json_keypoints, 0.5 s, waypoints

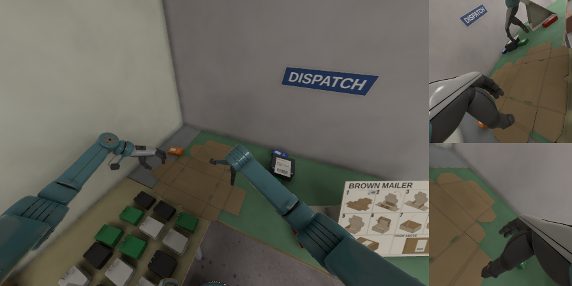R 531 -32 138, -8 2 -100, 96 -28 -8, 83, tips 15 0 126, 21 96 126, 4 98 125. L 540 353 137, 8 -13 -99, -59 79 -15, 50, tips 16 -17 124, 21 -80 126, 4 -83 125. Base. Camera 127 11 669, 75 10 -66, 13 -99 0
{"right": {"points": [540.7, -34.4, 257.5, 482.2, -17.5, 142.1, 580.7, -46.0, 133.8], "thumb": [15.2, -0.4, 125.7], "index": [21.0, 96.4, 126.4], "middle": [4.1, 98.5, 125.3]}, "left": {"points": [530.4, 368.3, 255.4, 519.6, 380.3, 131.5, 560.8, 325.0, 142.2], "thumb": [15.8, -16.9, 124.2], "index": [21.1, -79.8, 125.7], "middle": [4.2, -83.5, 125.4]}, "base": [0.0, 0.0, 0.000]}

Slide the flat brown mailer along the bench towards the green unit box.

{"right": {"points": [539.3, -30.0, 252.5, 477.2, -10.6, 137.6, 582.2, -43.1, 128.3], "thumb": [15.3, -5.8, 124.9], "index": [21.1, 99.3, 125.7], "middle": [4.1, 98.8, 125.3]}, "left": {"points": [540.3, 376.0, 254.4, 529.9, 391.5, 129.9, 570.7, 328.6, 141.8], "thumb": [14.8, -10.9, 124.2], "index": [21.1, -81.8, 125.7], "middle": [4.2, -82.5, 125.4]}, "base": [-0.2, -0.1, 0.000]}
